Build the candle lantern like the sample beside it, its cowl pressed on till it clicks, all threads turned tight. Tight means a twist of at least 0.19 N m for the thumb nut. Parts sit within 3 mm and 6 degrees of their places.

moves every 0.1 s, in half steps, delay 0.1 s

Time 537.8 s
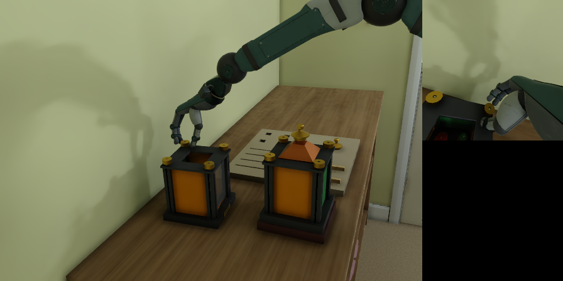C523 R477605492483597480424500565034t514522624i524571625m507572625e586520456

R495496496514478489500
R496498495517474487500
R498498497519472488500
R498498497519470488500
R498498497520470490500
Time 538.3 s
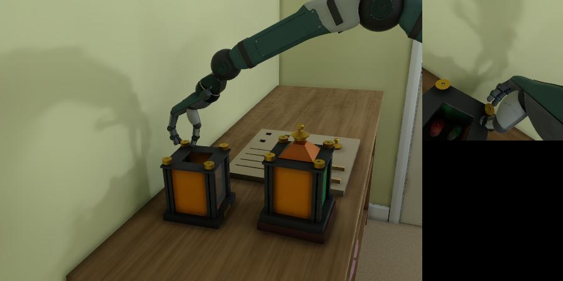C523 R477604491496600493411500546033t515523624i524570625m507571625e584523456

R498500497518470491500
R499500496520470493500
R499500496521470494500
R499500496521470494500
R499500496522470496500
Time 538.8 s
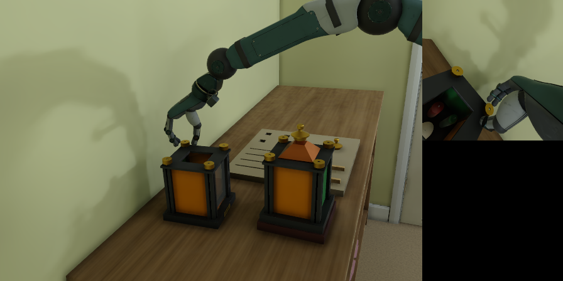C523 R477605491503599511402500520033t515523624i524570625m507571625e584524455

R501500494520472497500
R502500496522472499500
R502502496519476498500
hold
hold
